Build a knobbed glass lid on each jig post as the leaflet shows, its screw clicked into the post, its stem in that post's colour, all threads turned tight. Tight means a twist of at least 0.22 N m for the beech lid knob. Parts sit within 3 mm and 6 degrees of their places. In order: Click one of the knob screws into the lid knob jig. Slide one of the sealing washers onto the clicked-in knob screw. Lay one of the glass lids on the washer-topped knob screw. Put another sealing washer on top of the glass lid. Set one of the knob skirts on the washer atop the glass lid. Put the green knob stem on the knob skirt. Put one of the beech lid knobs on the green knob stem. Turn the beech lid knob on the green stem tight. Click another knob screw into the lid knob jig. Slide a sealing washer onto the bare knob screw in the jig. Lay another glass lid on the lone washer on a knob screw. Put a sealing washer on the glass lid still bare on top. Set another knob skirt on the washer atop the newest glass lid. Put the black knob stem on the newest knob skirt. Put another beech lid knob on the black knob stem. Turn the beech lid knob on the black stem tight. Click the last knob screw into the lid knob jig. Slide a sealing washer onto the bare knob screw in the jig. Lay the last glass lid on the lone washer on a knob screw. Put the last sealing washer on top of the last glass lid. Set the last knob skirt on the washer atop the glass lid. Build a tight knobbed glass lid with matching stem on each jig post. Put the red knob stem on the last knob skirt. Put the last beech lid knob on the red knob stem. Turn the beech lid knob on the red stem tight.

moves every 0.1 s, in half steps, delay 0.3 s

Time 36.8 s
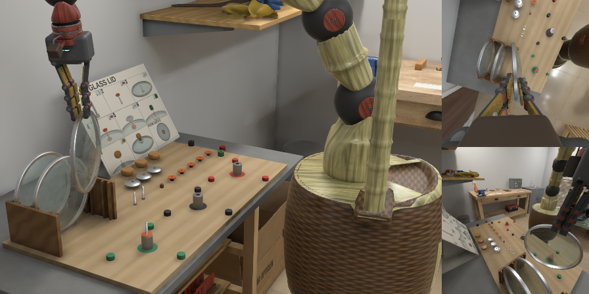C522 R422606569507599510600493499011e520515576

R531502486510450491500
R533506485510448489500
R534508483509448488500
R536512483509450488500
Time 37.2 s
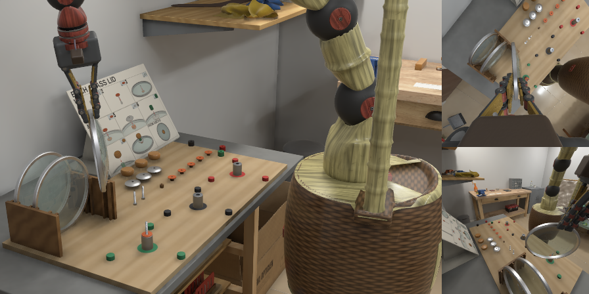C522 R427606566508598519594487531011e523514574

R535514485510450491500
R537514486510448491500
R538516484508448490500
R538518484509450488500
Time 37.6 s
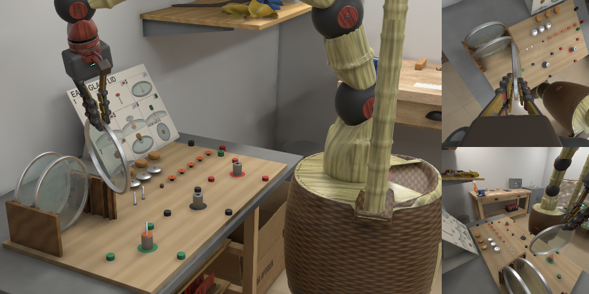C522 R434610563506596528575477562011e527512570

R537522486510450489500
R537524486510450489500
R541524487510450489500
R543524488510448489500
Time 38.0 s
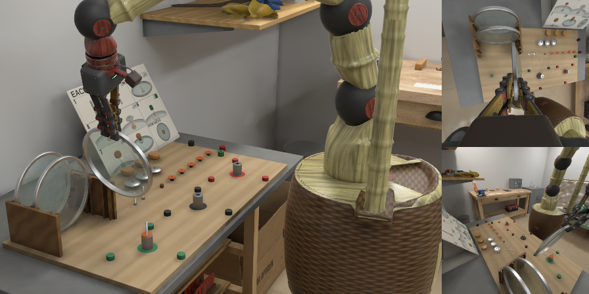C522 R441615560500593536545468584011e533509567

R543528488508448490500
R542532490508450490500
R540534489510452489500
R538536491510454489500
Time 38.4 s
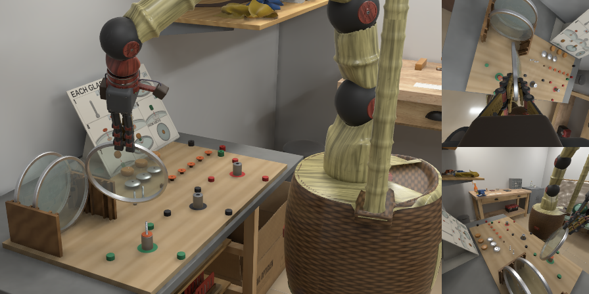C522 R449621557491591541508460591011e540507565

R533534491507458492500
R530534494507466494500
R523528496506478496500
R517528494507488498500
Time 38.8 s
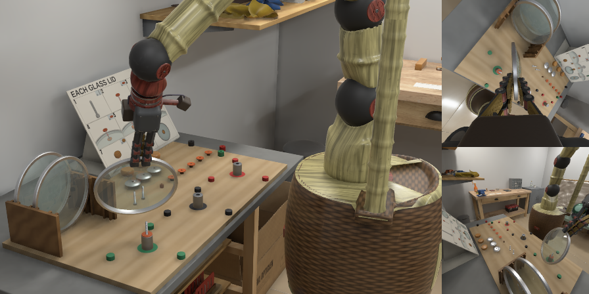C522 R457630554483589542473455585011e545506564

R515532482513494505500
R520540469522498510500
R528554453530500516500
R532566443538500518500
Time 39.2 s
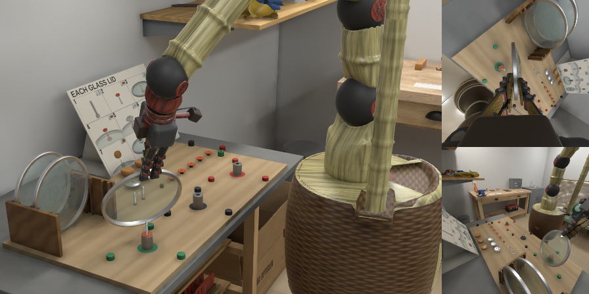C522 R461638552478587544460450577011e545508561

R532572443539500521500
R529566451537500520500
R523552466532498518500
R519540477527498514500
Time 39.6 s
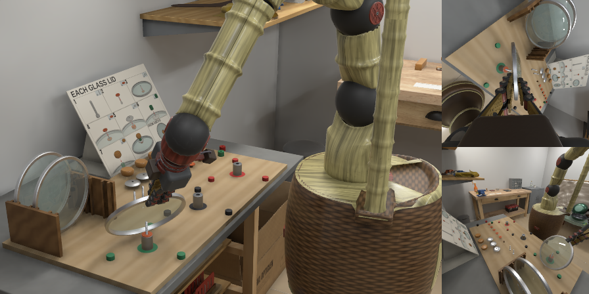C522 R466650543469572562467430563011e540517547

R514536486529500515500
R510540491535500520500
R507546492539500521500
R507546494539498521500
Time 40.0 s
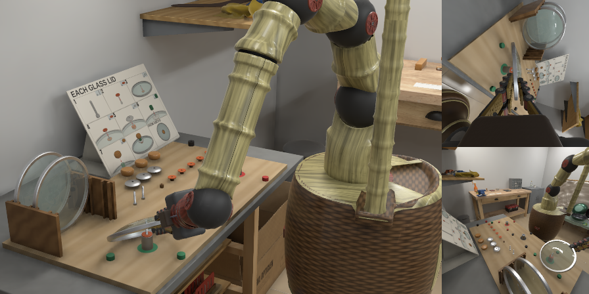C522 R470661535461551577476414545011e535534527

R505538498534498517500
R504530501527498514500
R503520503517498511500
R502512505512498507500
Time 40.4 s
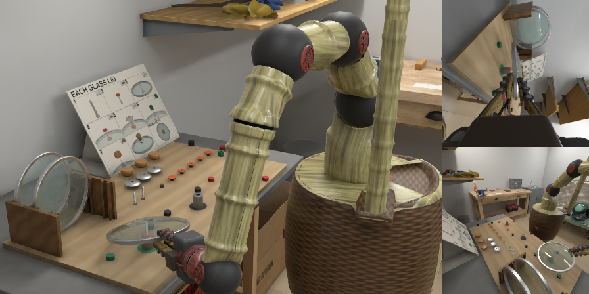C522 R471671534456520587490402518011e530558512

R501504503
Re490510486
hold
hold
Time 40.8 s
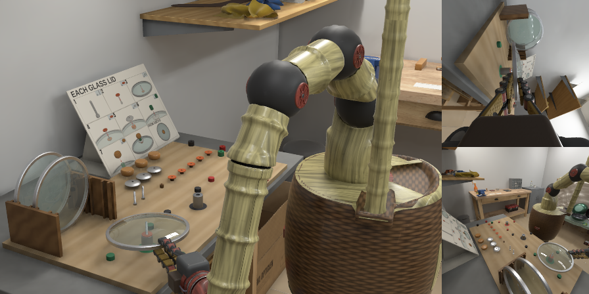C522 R471675534454505589497400504011e528574506

R500498504
R498496510
R500496513500500500500
R500496511
